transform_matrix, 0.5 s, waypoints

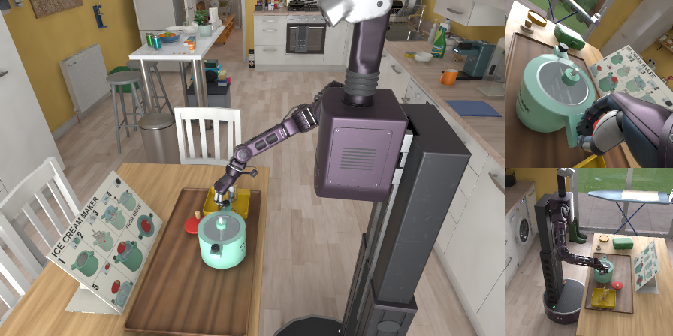R 428 -252 152, -1 0 -100, 68 73 -1, 21, tips 11 22 104, 20 55 105, 6 56 105, -8 34 53, -18 33 48. Base. Camera 164 676 956, 14 -82 -56, -99 -16 -2
matrix: -0.729 0.684 -0.010 0.428 0.685 0.729 -0.002 -0.252 0.006 -0.008 -1.000 0.152; gripper: 0.021; thumb: 0.011 0.022 0.104; index: 0.020 0.055 0.105; middle: 0.006 0.056 0.105; ring: -0.008 0.034 0.053; little: -0.018 0.033 0.048
base: 0.000 0.000 0.000

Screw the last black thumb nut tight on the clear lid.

matrix: -0.274 0.962 -0.006 0.428 0.962 0.274 -0.001 -0.251 0.000 -0.006 -1.000 0.152; gripper: 0.005; thumb: 0.015 0.036 0.101; index: 0.019 0.049 0.104; middle: 0.005 0.049 0.102; ring: -0.008 0.034 0.050; little: -0.017 0.033 0.045
